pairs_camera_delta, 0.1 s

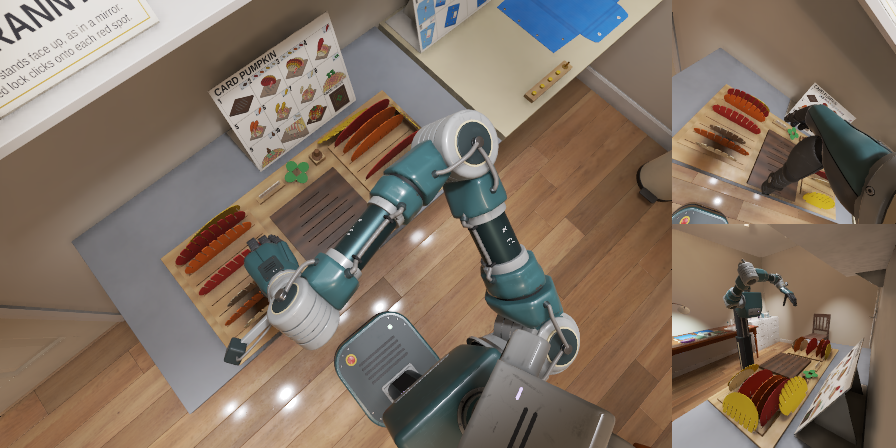R -120 100 663, -1 28 96, -62 -75 22, 96, tips 15 -12 123, 21 106 124, 4 106 125, -13 107 122, -28 104 102. Base. Camera 1082, 1 -28 -96

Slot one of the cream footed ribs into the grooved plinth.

position x=+0 y=+2 z=-1 rotation rx=+0.0 ry=-0.1 rz=+0.0 | base forward=+11 left=+31 turn_left=+1.9
